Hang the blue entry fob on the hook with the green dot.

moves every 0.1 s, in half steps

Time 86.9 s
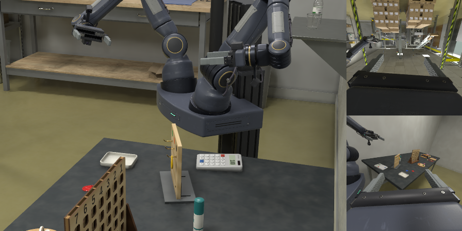C520 R428608750535507407410475464110e462558836 L526602662403513523476492403110e590556716

L500500500500500500460
L488500492498500498460
R502498502 L469502475494498498460
R502498502 L445504457482496490460
L427510444467494477460
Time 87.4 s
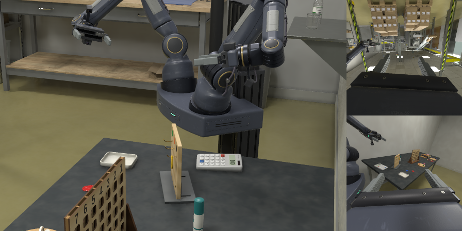C520 R428608750535507407410475464110e462558836 L520602657404517521477488403076e588555712

L421512442455492467500
L429512448453490463500
L437514452453492461500
L437516452453496459500
L435520452455498455500
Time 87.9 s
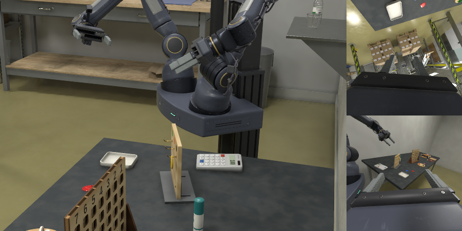C520 R428608750535507407410475464110e462558836 L500607642417556500471457415050e579551711

L437522454457500455500
L439526454457502453500
L441528454459504451500
L441532456463506451500
L443536459465508449500
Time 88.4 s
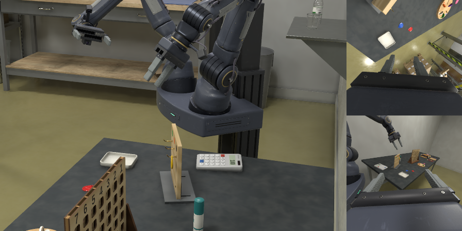C520 R428608750535507407410475464110e462558836 L484614630447582479446448434050e566547702

L445540461469508447500
L445544461471510445500
L447550463473512445500
L451554465475512443500
L455564463479516445500
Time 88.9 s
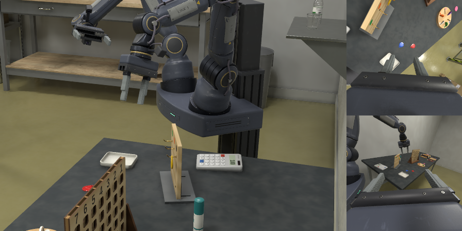C520 R428608750535507407410475464110e462558836 L470627620487592462419468451050e544550686

L451580461483526448500
L455598461489536456500
L461610463495544468500
L473616467499546476500
L483620472501544480500
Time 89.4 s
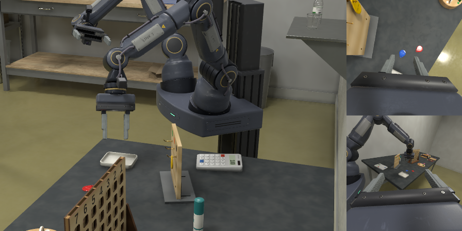C520 R428608750535507407410475464110e462558836 L459654611502590457401495484050e518562673

L493612478500532486500
L500594484500518494500
L504568492
L504546496
L504526498
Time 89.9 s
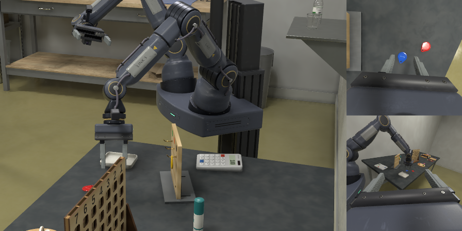C520 R428608750535507407410475464110e462558836 L459674608502590457400500496050e509572667

L504510500500500500500
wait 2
L500498502
hold
L500498502
L502496502
hold
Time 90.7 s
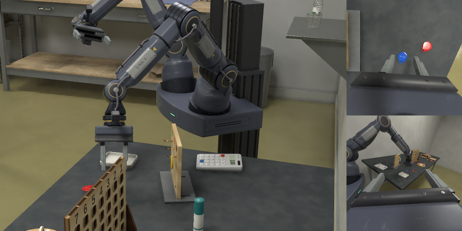C520 R428608750535507407410475464110e462558836 L459674608502590457400500496050e509572667

hold
hold
L504508496
L506520492
L506528488
L506530490
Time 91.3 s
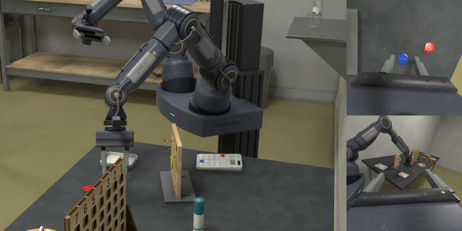C520 R428608750535507407410475464110e462558836 L460679606502590457400500496050e508574665

L506526492
L504518496
L502510498
hold
L502500500
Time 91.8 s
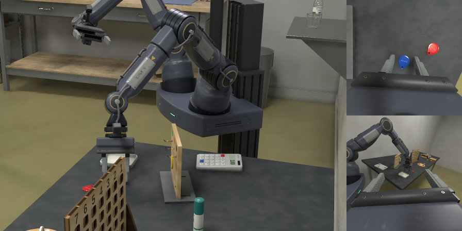C520 R428608750535507407410475464110e462558836 L460683605502590457400500496050e506577664

L502500500500500500460
L502500500500500500460
L500498502500500500460
hold
L500498500500500500460
L502498500500500500469
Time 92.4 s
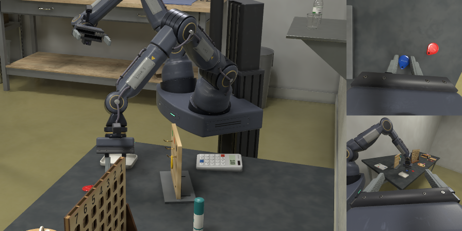C520 R428608750535507407410475464110e462558836 L460683605502591458400500496030e506577664

hold
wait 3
L504480502
L506460502502504496500
L510446504506518486500
L514448504513532474500
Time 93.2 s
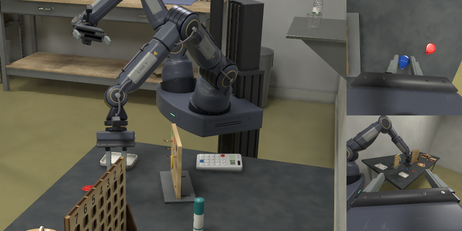C520 R428608750535507407410475464110e462558836 L461676605504591459400504501030e509574665

L518450504515540470500
L520454507517542470500
L524458509519542470500
L526460509521540471500
L528460509521542473500
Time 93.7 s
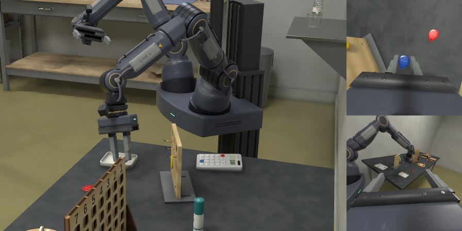C520 R428608750535507407410475464110e462558836 L466666606514594469410525535030e515572663

L532464509523542475500
L536466511523542477500
L536468511525542477500
L538470511525544479500
L540474511527544479500
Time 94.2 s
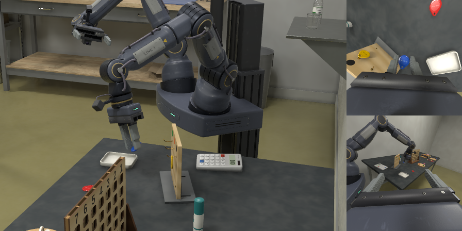C520 R428608750535507407410475464110e462558836 L475657609526595482440530574030e519571662

L544476511529542481500
L544482511528540483500
L540488509524536485500
L536492507520528489500e514504490
L530498507512518492500e516502492
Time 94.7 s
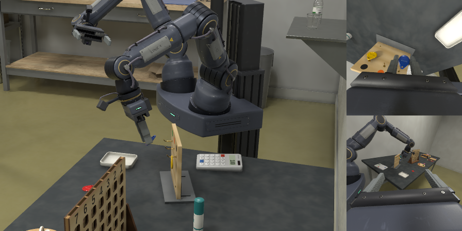C520 R428608750535507407410475464110e462558836 L485653611535593494472517594030e522571661

L528502505506508496500
L516502504
hold
L502498502500500500500
hold
L502500502
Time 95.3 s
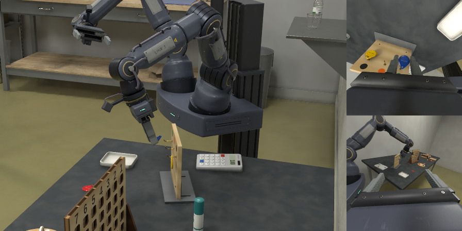C520 R428608750535507407410475464110e462558836 L488653612537593495476515596030e525571660

L508502502
L514504500502502500500
L514504500
L508506502
L506506502
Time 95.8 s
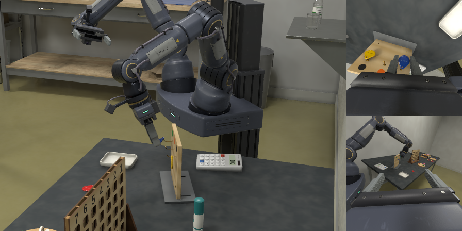C520 R428608750535507407410475464110e462558836 L490655612537593496476514596030e526571660

L506506502500500498500
L508506502500500492500
L508506502500500484500
L508508502501500474500
L510508502503500468500
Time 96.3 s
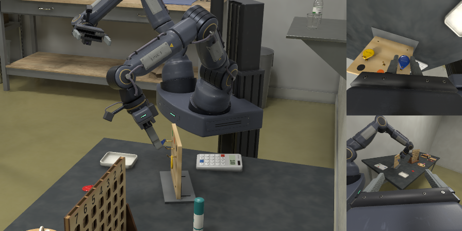C520 R428608750535507407410475464110e462558836 L492657612549587496478516596030e521574659

L512508502503500462500
L512504502503500460500
L514504502503500462500
L514502502503500466500
L516502502503500474500
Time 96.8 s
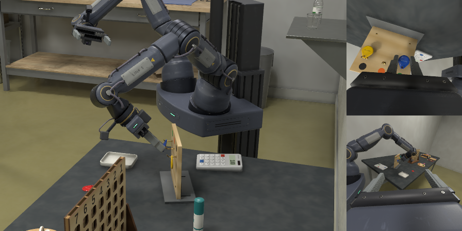C520 R428608750535507407410475464110e462558836 L495658612574567499484519597030e509584657

L514500504501500480500
L510498502500500488500
hold
hold
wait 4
L504500502
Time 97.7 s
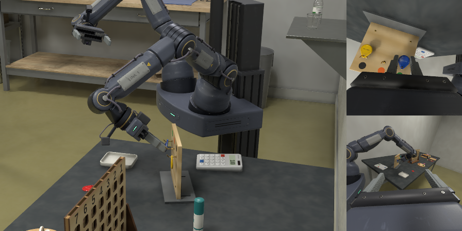C520 R428608750535507407410475464110e462558836 L496658612579562499485520597030e506587656

hold
hold
hold
L500498500500500500513
hold
L502498502
